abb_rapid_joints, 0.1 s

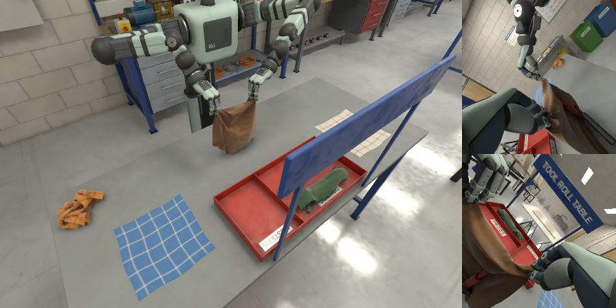R joints 106 70 87 136 67 28 -35, 467 -230 260, 20 5 -98, 97 12 20, 0, tips 12 33 104, 18 43 106, 4 43 106, -11 38 102. L joints 111 30 67 109 20 -7 -79, 458 -54 252, 5 -25 -97, -23 94 -26, 0, tips 13 -31 105, 18 -42 105, 6 -41 106, -10 -38 102. Torso joints 835. Base. Camera 1089 -581 770, -58 39 -72, 56 83 -1
T_ROB_R: MoveAbsJ [105.9,69.7,87.4,135.8,66.7,28.0,-35.5], vmax, fine, tool0;
T_ROB_R: g_MoveTo 0.0;
T_ROB_R: Set_thumb [12.2,33.3,103.9];
T_ROB_R: Set_index [18.3,43.3,105.9];
T_ROB_R: Set_middle [4.5,43.0,105.9];
T_ROB_R: Set_ring [-10.8,38.4,102.1];
T_ROB_L: MoveAbsJ [110.6,29.6,66.7,109.2,19.6,-6.6,-78.7], vmax, fine, tool0;
T_ROB_L: g_MoveTo 0.0;
T_ROB_L: Set_thumb [13.4,-31.1,105.5];
T_ROB_L: Set_index [17.8,-42.1,105.5];
T_ROB_L: Set_middle [6.4,-41.3,105.9];
T_ROB_L: Set_ring [-10.5,-37.8,101.7];
Set_torso [835.2];
Set_base [0.0,0.0,0.0];

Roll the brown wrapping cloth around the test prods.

T_ROB_R: MoveAbsJ [105.9,72.3,87.3,135.1,65.6,26.1,-38.6], vmax, fine, tool0;
T_ROB_R: Set_thumb [16.4,60.1,90.1];
T_ROB_R: Set_index [15.8,25.8,97.5];
T_ROB_R: Set_middle [4.4,35.1,101.4];
T_ROB_R: Set_ring [-10.9,38.3,102.1];
T_ROB_L: MoveAbsJ [110.7,27.3,66.9,108.6,20.1,-5.2,-77.2], vmax, fine, tool0;
T_ROB_L: Set_thumb [16.3,-63.5,88.8];
T_ROB_L: Set_index [15.8,-24.6,96.6];
T_ROB_L: Set_middle [4.0,-31.3,100.1];
T_ROB_L: Set_ring [-10.5,-38.7,101.7];
Set_base [0.2,-0.1,0.0];
